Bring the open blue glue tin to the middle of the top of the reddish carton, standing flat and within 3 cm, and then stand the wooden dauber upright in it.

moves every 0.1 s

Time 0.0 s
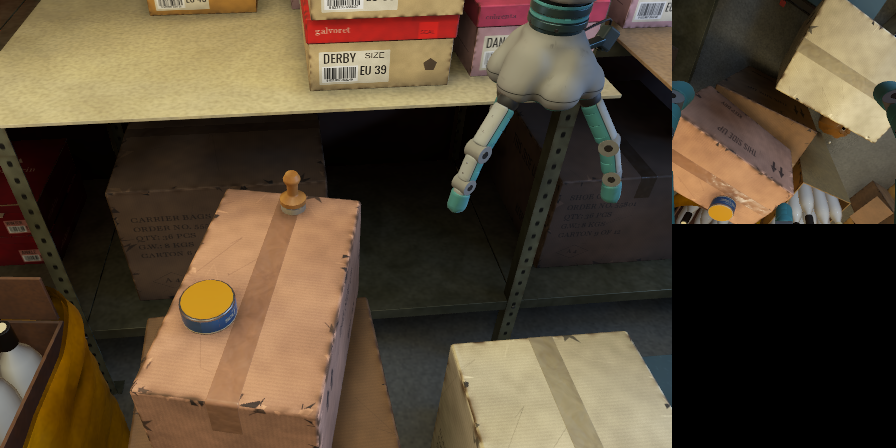C540 R555601403500600500509500400184t500394679i591553679m409553679e657499402

Rt500501500i499500500m501500500
R498500500500502501500t500512500i490494500m510494500
R494501499500505501500
R490502498499509502500t500510499i491495499m509495499
R486503498499513503500t500507499i491495499m509495499
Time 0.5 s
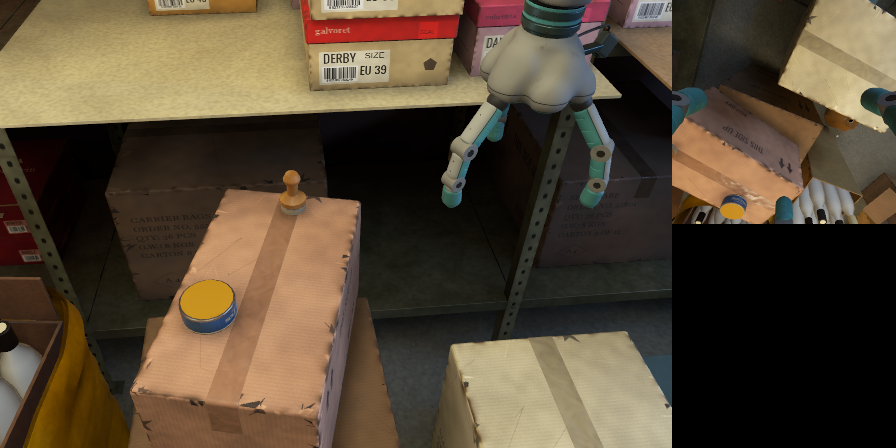C540 R552602402498600500501500400167t500407679i581547679m419547679e656499402

R482504498499515504500t500506500i490494500m510494500
R480505497498516505500t500506500i490494500m510494500
R481504497498517505500t500506500i489494500m511494500
R480504497498518504500t500507500i490494500m510494500
R480505497497517504500t500508500i490494500m510494500
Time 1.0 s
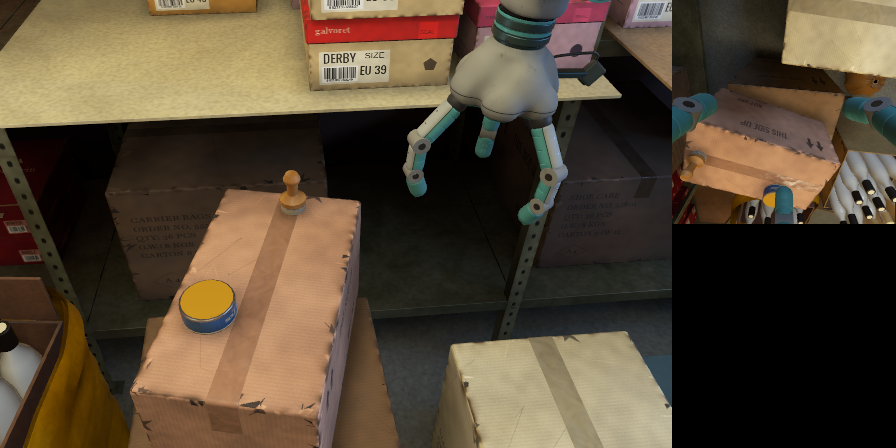C540 R540604400490599498466495406133t500418679i563537679m437537679e650502401

R480504498497517505500t500509500i490494500m510494500
R481504498497517505500t500509500i496498500m504497500
R481504497497517505500t500509500i496498500m504498500
R480504497496517504500t500509500
R480504497496516504500t500498500
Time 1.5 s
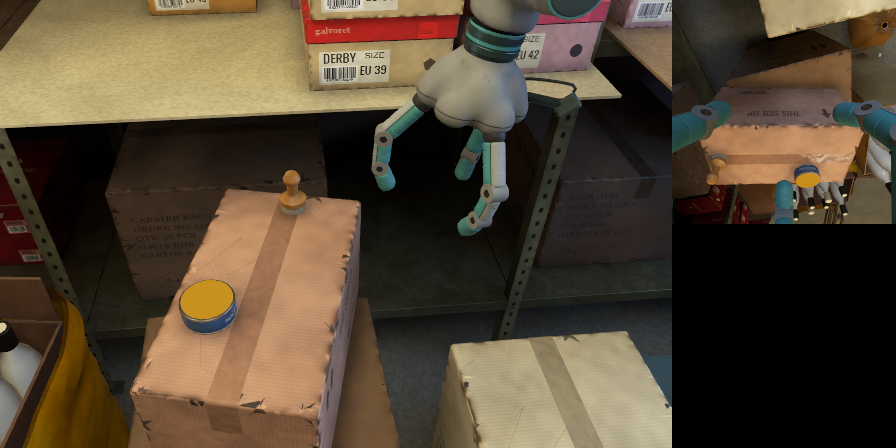C540 R529607399481598497439486422111t500433679i556532679m444532679e645505400

R480505497496516505500t500506500i488493499m512493499
R481504497496517505500t500504500i499500500m501500500
R481504497495517504500t500510499i492495499m508495499
R480504497495516504500t500501500i505503500m495503500
R480504498495516504500
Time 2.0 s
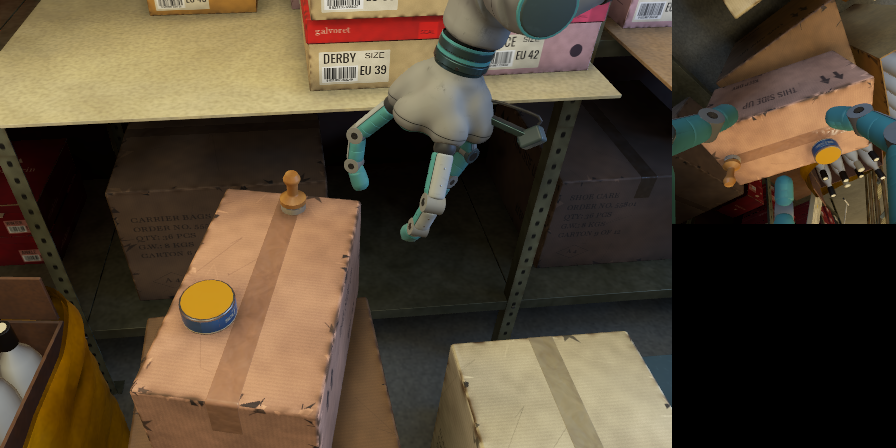C540 R519609398474596496420476444097t500438678i549529678m451529678e639508399

R481504497494516505500
R481505497494516505500
R480505497494516504500
R480504497493516504500
R480504497493516504500
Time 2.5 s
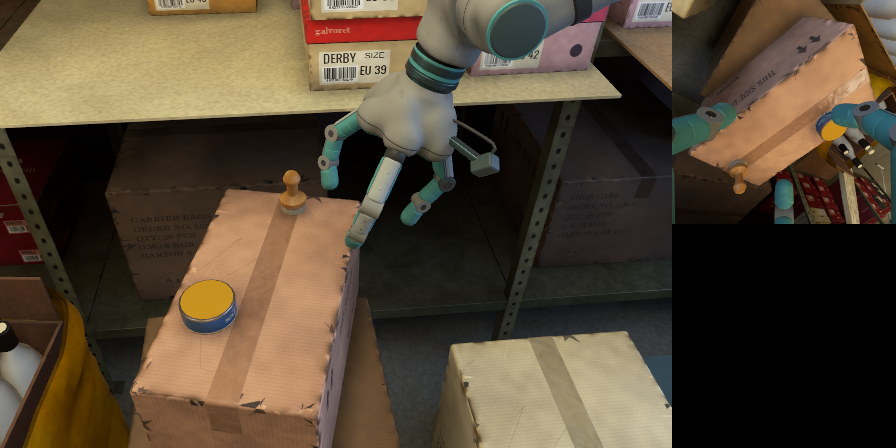C540 R506612396465593495409464478107t500436679i554532678m446532678e634512398

R481504497493516504500
R481505497493516504500
R480504498492515504500
R480505497492515504500
R480504497492515504500
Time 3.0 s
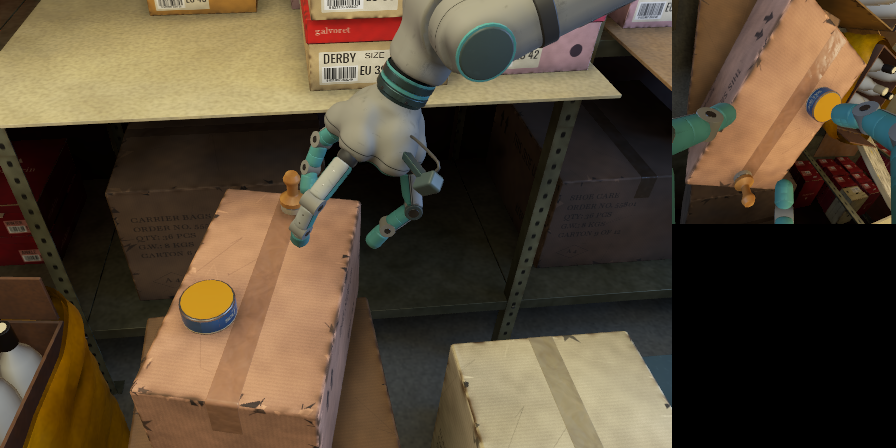C540 R495614395457590494410458512107t500436679i554532678m446532678e628517398

R481505497492515504500
R480505498491515504500
R480505497491515503500
R479506497491515503500
R479507496491515504500
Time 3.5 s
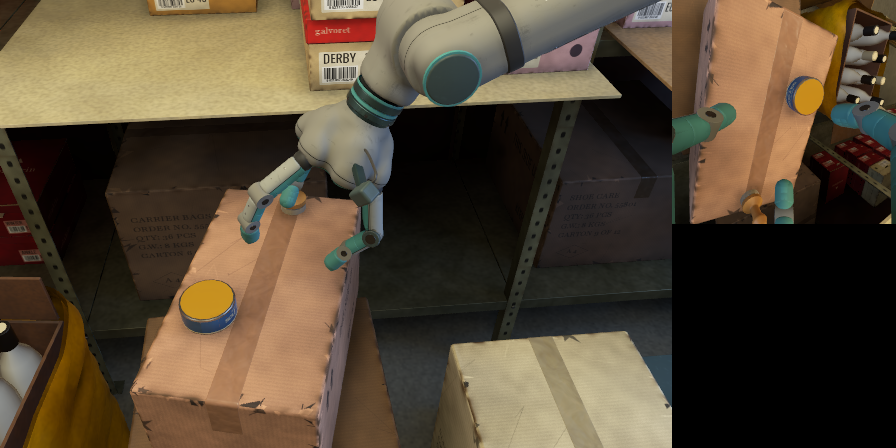C540 R483617393450586493421458544107t500436679i554532678m446532678e622523397

R478509497490514504500
R477510497490514504500
R475512497490514504500
R473514495490514503500
R471519495490513503500
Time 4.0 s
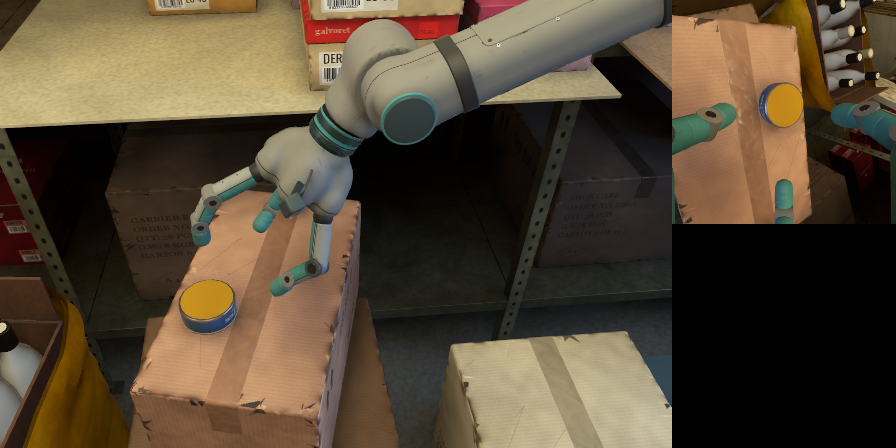C540 R469624391443581491439465571107t500436679i554532678m446532678e613534395

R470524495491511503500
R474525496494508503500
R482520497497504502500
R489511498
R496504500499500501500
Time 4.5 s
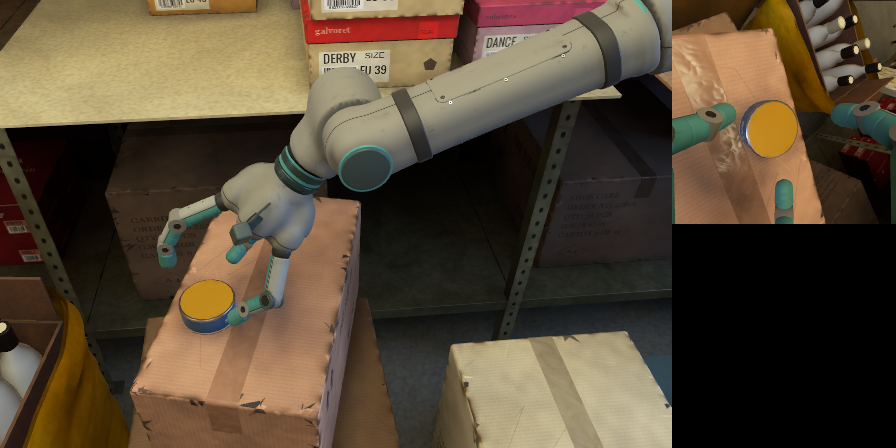C540 R459634390440579491448469580107t500436679i554532678m446532678e605549394

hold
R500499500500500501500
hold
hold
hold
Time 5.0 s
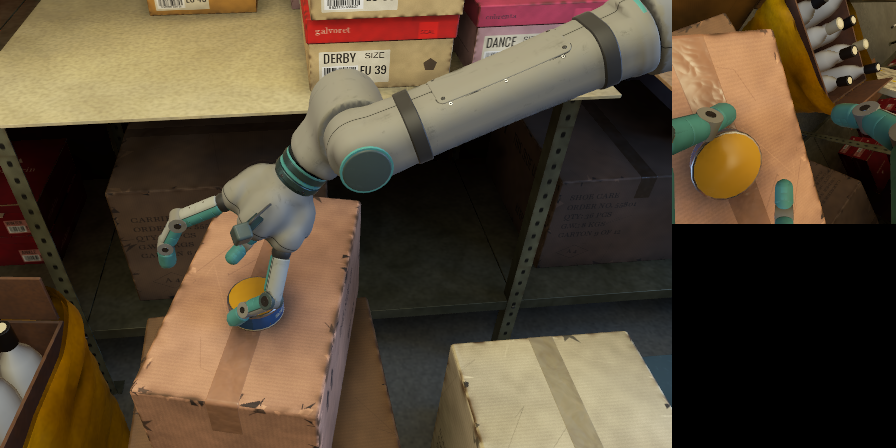C540 R458634390439579491448469580107t500436679i554532678m446532678e605549394

hold
R506501501500500498500
R512501501501500496500
R518501502501500494500
R522501501501500493500
